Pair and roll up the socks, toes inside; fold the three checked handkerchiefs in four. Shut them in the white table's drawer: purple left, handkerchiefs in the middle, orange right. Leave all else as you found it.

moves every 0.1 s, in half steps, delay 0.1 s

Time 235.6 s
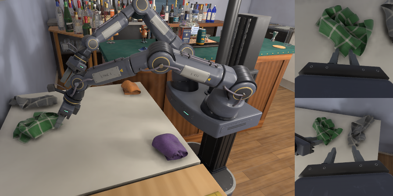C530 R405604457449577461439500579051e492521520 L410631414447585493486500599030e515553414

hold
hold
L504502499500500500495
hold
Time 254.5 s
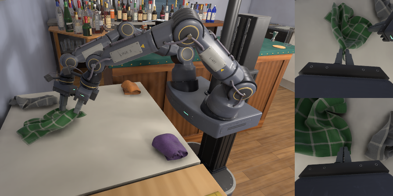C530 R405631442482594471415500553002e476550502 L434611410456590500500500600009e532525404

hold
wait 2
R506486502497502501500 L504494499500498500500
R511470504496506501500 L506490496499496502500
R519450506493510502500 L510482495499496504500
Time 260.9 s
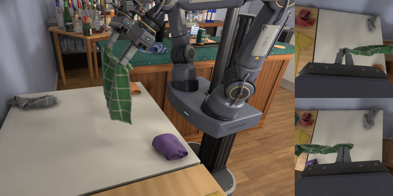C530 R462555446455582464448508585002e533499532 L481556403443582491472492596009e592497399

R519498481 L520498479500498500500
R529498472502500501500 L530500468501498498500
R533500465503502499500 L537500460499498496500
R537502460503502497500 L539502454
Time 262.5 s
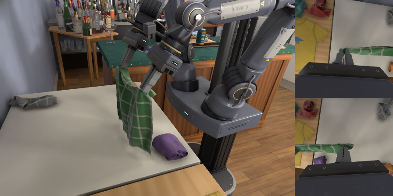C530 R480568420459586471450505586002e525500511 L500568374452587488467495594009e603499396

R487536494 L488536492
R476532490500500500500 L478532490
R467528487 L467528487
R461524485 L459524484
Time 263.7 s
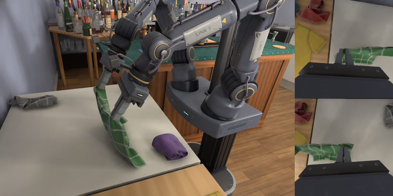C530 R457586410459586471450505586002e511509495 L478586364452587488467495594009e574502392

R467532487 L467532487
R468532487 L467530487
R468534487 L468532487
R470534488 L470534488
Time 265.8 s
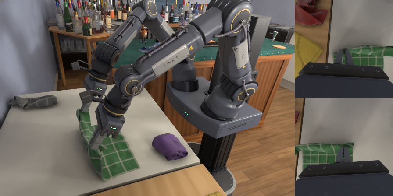C530 R446605404462589476452504588002e500522484 L466605357457589489466496594009e556512387

R542496514508506488500 L540498511503498486500
R544504515508504488500 L540502511503500486500
R542510514508502490500 L540508511501500485500
R539514515510504491500 L539514511500498487500
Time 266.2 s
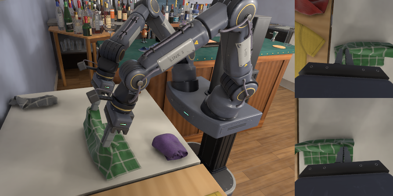C530 R454605406469593481454502589002e502520484 L474605359465593490466497594009e558511388

R537518515510504491500 L536518512502498488500
R539522515508502490500 L536520512503500486500
R537522515506502487500 L534522511503500486500
R535524514506502487500 L532524513504500487500
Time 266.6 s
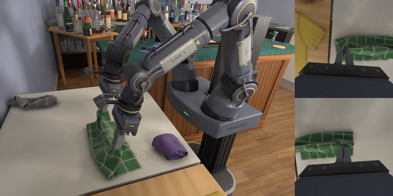C530 R462609409475596488456500590002e503520483 L481609361474596491465500594009e558510390

R532528513506502487500 L530528512504500487500
R530530512506502489500 L528530511504500489500
R525530513506502489500 L526530511504500489500
R520526509503502491500 L520526509503500491500
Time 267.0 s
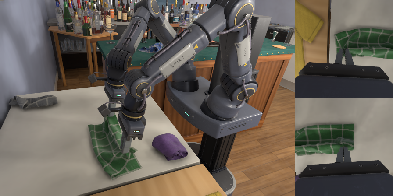C530 R469617412485599493458500591002e501522481 L488617364484599494465500594009e556511389

R513518506502500494500 L513518506502500494500
R507508504 L508508503
hold
hold
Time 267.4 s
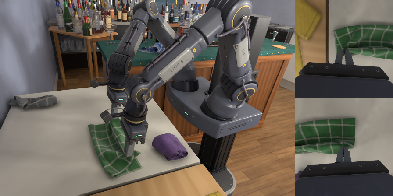C530 R471619412487599494458500591002e501523481 L490619364487599495465500594009e555512389

L501498503
hold
hold
hold
L501498504
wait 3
R501506503 L500506500501500498500
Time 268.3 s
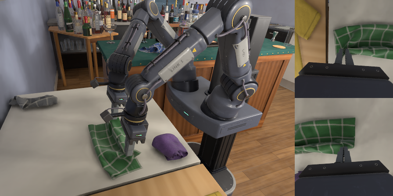C530 R471619412487599494458500591002e501523481 L490619365487599495465500594009e555512389

R501514503501502498500 L500514500501498498500
R501522503501502496500 L500522500501498496500
R502526501501500496500 L500526500501498496500
R502528501501500496500 L498526499501498496500
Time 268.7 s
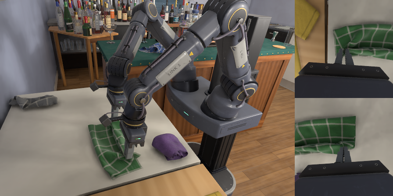C530 R471624413489599495458500591002e499525479 L489624364489599496464500593009e551515388

R502526501 L498524499501498498500
R501522503501502498500 L498522499501498498500
R501520503 L498518499501498498500
R499516502501502498500 L497514501501498498500
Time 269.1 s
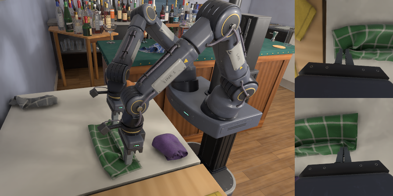C530 R471629412491600496459500591002e498528478 L489629364491600496462500593009e548518387

R499510502 L497508501
R501504503 L500504500
R501502503
L501502503
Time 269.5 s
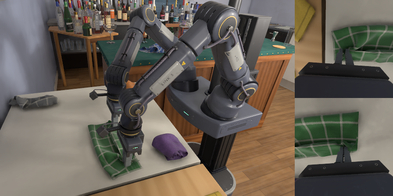C530 R471631412491600496459500591002e497529477 L488630364492600497462500592009e547519387

hold
R501500503501500498510
R501500504501500498506 L503502499
R500502506500500500511 L503502497500500500505
R497500508 L505500497
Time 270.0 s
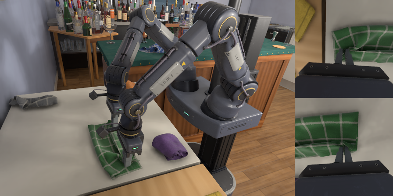C530 R470631413492600496459500591012e497529477 L488630363492600497462500592009e547519386

R497498508500500500507 L505500497500500500511
R499498508 L506500496
R499498508500500500507 L504500495500500500510
R497496508 L503498497
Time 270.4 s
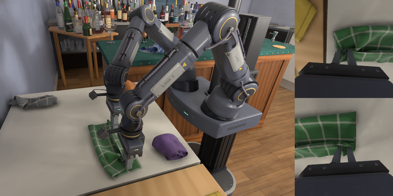C530 R470631414492600496459500591025e497529478 L489631362492600497462500592026e547519386

R497498508500500500506 L503498497500500500507
R499498508 L503498497
R500498506500500500506 L503498497500500500507
R498498506 L504498495
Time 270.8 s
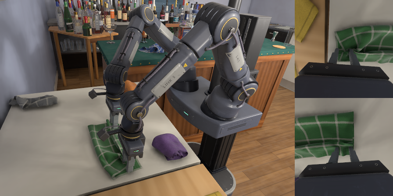C530 R469631416492600496459500591038e496528479 L489631361492600497462500592040e548519385

R497500508 L504498495
hold
hold
hold
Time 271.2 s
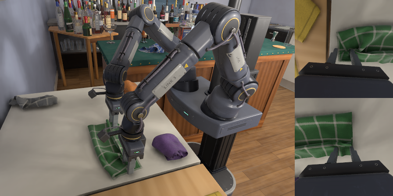C530 R469631416492600496459500591038e496528480 L490631360492600497462500592040e548519385

R501490503e496502505 L501490503
R501482503e497498508 L501482503
R501474503e502492507 L502472501
R502466501e506488508 L502466501
R499460504497500501500e505484516 L502460501503500503500
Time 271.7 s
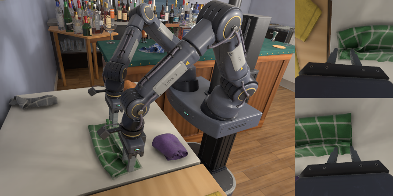C530 R469628417492600496459500591038e496527481 L490627360492600497461500592040e549518385

R494456511496500501500 L506454500506502506500
R484454522493500502500 L514454496508504507500
R474454533491500501500 L522456492510504508500
R467458542492498499500 L524460491510504508500
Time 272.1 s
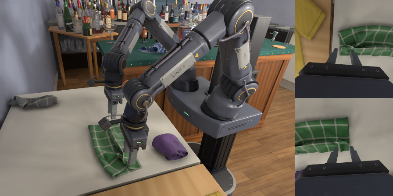C530 R466618419491599492459503591038e498521490 L492617359488599502463494593040e559513384

R464464543492498499500 L527464490508504507500
R464466545494500500500 L525466489508504507500
R464466545494500500500 L527468488508502507500
R471474535 L522474491505502504500
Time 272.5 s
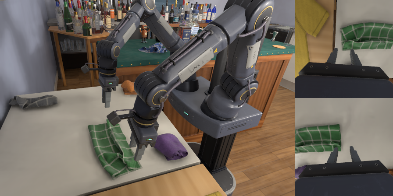C530 R459611427491599487459508591038e497519498 L496611357483598508466486593040e566511382

R479482525497500501500 L515482494503502503500
R490492511 L507492498
hold
hold
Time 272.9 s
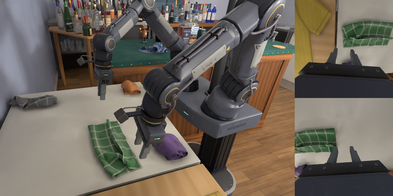C530 R455607433491599485459510590038e497518503 L499607356481597511468483593040e570509381

R510504495 L501504504499498497500
R519510487503500499500 L501510511497498495500
R528516480504500499500 L501516515496498492500
R534520475506500500500 L501520517495496490500
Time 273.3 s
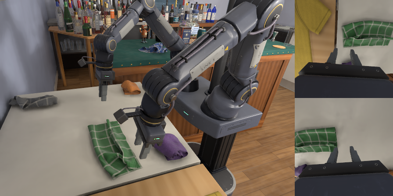C530 R457608431492599486459509591038e497518500 L499609357483598510466484593040e568509382

R539522471507500498500 L500520519493496489500
R537520472507502498500 L502520520493498489497
R537522472506502500500 L502522520493498489500
R537522472506500500500 L500522519493496489497
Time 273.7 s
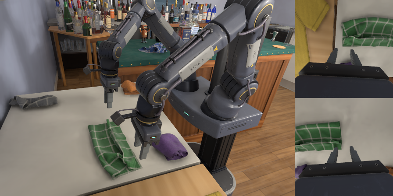C530 R464613425493599491459505591038e498519494 L499613360490599506463491593040e564510384

R537522472505500497500 L500520519495496490500
R537520472505500497500 L500520519495496490500
R530516479504500499500 L501516515496498492500
R520510486504500501500 L501510509497498495500
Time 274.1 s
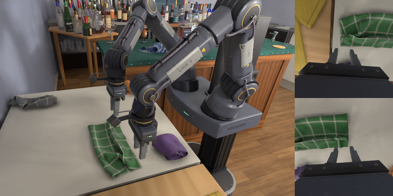C530 R472618418494600496459501591038e500522485 L499618364498600501460498592037e558512387

R511504493 L502504507
Re494506500 L501500504498500499500
L501498503
hold
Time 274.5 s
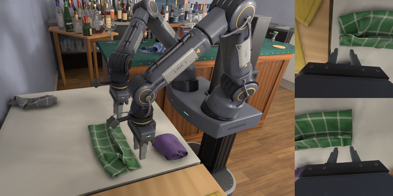C530 R474619416493600497460500591038e500522483 L499619365500600500460500591037e557512387

R501500503 L501500503
R499504502 L498504506
R497512501 L492512510499498502500
R497520501 L487518513499498504500
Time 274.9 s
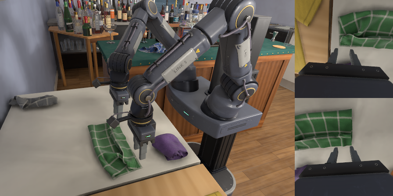C530 R474620417493600497460500591038e499523483 L499620365500600500460500592037e556512388

R497524501500498500500 L486524516499496504500
R497524501 L485526518498496506500
R496524501500498500500 L486524516
R497520501 L489518513499498504500
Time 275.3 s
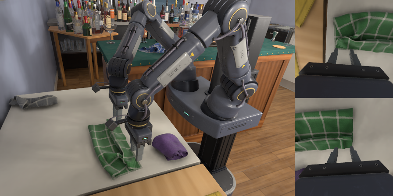C530 R473625417493600497459500591038e498525482 L496625368497600499457500591037e553514388

R499514502 L492512510
L497506508
hold
hold
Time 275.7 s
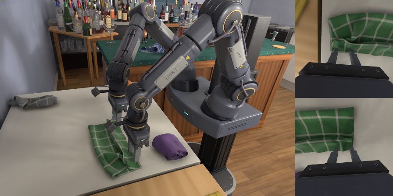C530 R472628417493600497458500591038e497527481 L494628370495600498457499590037e550515389

hold
R500504500 L502504501
R500512500 L502510501
R501514503 L499514502
R501512503 L499512502
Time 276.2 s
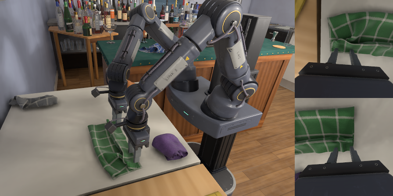C530 R472630416493600497458500591038e497527480 L494630370495600498457499590037e550516389

L502506501
R502502501
hold
hold
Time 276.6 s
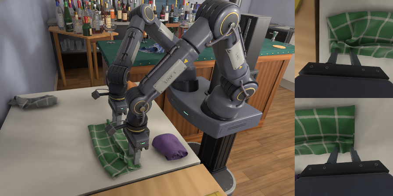C530 R472631416493600497458500591038e496528480 L494632370495600498457499590037e549516388

R502498501500500500495 L501498504497500501494
R503498499500500500489 L498498506497500501490
R503498497 L498498506500500500500
R503500497498500499486 L499500504500500500490
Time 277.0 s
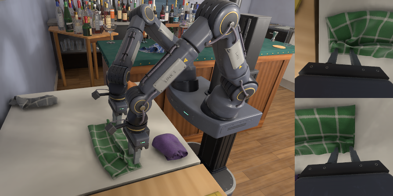C530 R473631416493600497458500591028e496528479 L494631371495600498457500590037e549516389

R503498497 L500500506
R503498497500500500495 L500498506500500500490
R503498497 L498498506
R503500497500500500494 L498498506500500500491
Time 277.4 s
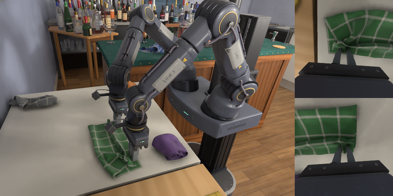C530 R473631415494600497458500591016e497529479 L493632372495600498457500590017e548516389

R503498497 L500498506500500500491
R503498497500500500497 L500500506500500500497
hold
R503498499500500500495 L498498506
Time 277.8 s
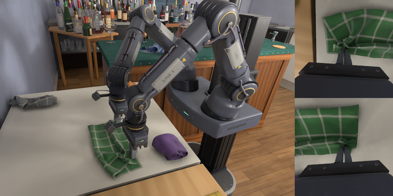C530 R473631414494600497458500591005e497529478 L493632373495600498457500590002e548516390

R503498497 L498498506
L500498506
hold
R502498501
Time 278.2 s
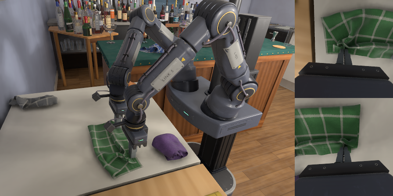C530 R474631413494600497458500591002e497529477 L492631373495600498457500590002e548516390

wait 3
R499492502497500501500 L499492502501500503500
R499482502496498501500 L499482502503500505500
R498472499492498499500 L500472500504502506500
R496468499490500499500 L496468499506502508500
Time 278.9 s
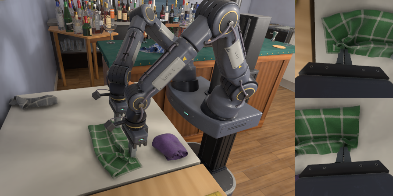C530 R474630413493600496458501591002e497528479 L492630373493600499457498590002e549515390

R492466497490500499500 L494466498506502508500
R491466497491500501500 L492464497505502510500
R483462494492500504500 L487462496501502509500
R478460490493500508500 L480462491497502509500
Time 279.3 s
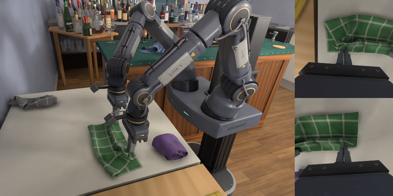C530 R472622412493599488458508590002e497524484 L491622373486599503459491591002e556512387

R472462489495500509500 L472462490495500509500
R470466488497500509500 L468464487495500509500
R467468487497500509500 L467468487497500509500
R465470486495500509500 L465472486497500509500
